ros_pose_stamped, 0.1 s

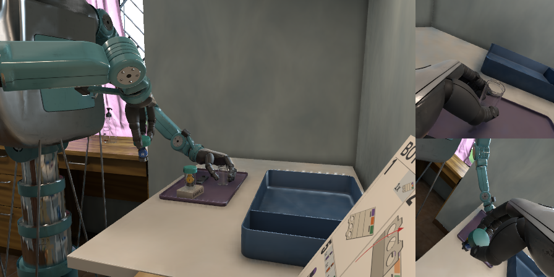R 389 -80 201, -9 23 -97, -14 96 25, 28, tips 15 24 124, 24 67 125, 6 66 125. L 500 226 35, 44 -77 -47, -87 -50 0, 26, tips 15 -26 124, 21 -66 125, 4 -67 125. Base. Camera 754 -732 326, -30 94 -17, 95 30 0
right_pose: {position: {x: 0.3885, y: -0.0801, z: 0.2006}, orientation: {x: 0.075, y: -0.989, z: -0.121, w: 0.037}}
right_gripper: {position: 0.0278}
right_thumb: {thumb_x: 0.0149, thumb_y: 0.0238, thumb_z: 0.1239}
right_index: {index_x: 0.0242, index_y: 0.0673, index_z: 0.1251}
right_middle: {middle_x: 0.0057, middle_y: 0.0660, middle_z: 0.1253}
left_pose: {position: {x: 0.5001, y: 0.2259, z: 0.0348}, orientation: {x: 0.742, y: -0.427, z: 0.447, w: 0.259}}
left_gripper: {position: 0.0256}
left_thumb: {thumb_x: 0.0153, thumb_y: -0.0257, thumb_z: 0.1241}
left_index: {index_x: 0.0213, index_y: -0.0656, index_z: 0.1254}
left_middle: {middle_x: 0.0040, middle_y: -0.0668, middle_z: 0.1249}
base: {forward: 0.0000, left: 0.0000, turn_left: 0.000}

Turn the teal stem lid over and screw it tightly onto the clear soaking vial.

right_pose: {position: {x: 0.3870, y: -0.0852, z: 0.2001}, orientation: {x: 0.115, y: -0.992, z: -0.050, w: 0.016}}
right_gripper: {position: 0.0133}
right_thumb: {thumb_x: 0.0175, thumb_y: 0.0559, thumb_z: 0.1120}
right_index: {index_x: 0.0215, index_y: 0.0499, index_z: 0.1192}
right_middle: {middle_x: 0.0056, middle_y: 0.0500, middle_z: 0.1190}
left_pose: {position: {x: 0.4970, y: 0.2154, z: 0.0619}, orientation: {x: 0.739, y: -0.429, z: 0.448, w: 0.263}}
left_gripper: {position: 0.0106}
left_thumb: {thumb_x: 0.0191, thumb_y: -0.0588, thumb_z: 0.1114}
left_index: {index_x: 0.0201, index_y: -0.0430, index_z: 0.1172}
left_middle: {middle_x: 0.0044, middle_y: -0.0552, middle_z: 0.1209}
